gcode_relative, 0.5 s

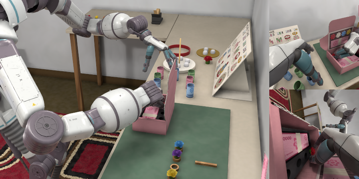R 652 88 59, 48 48 -73, -59 80 13, 24, tips 21 27 154, 22 88 155, 8 54 93. L 593 262 148, 11 -40 -91, -99 6 -15, 119, tips 21 14 152, 30 -130 154, 6 -130 154. Base. Camera 872 -1222 900, -23 84 -50, 97 25 -2

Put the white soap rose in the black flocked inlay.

T1 G91 G1 X-19.0 Y-27.3 Z54.5 A0.0 B0.7 C-3.9 S28.1
T1 M100 (thumb) -0.1 -1.4 0.0
T1 M100 (index) 0.4 1.4 0.0
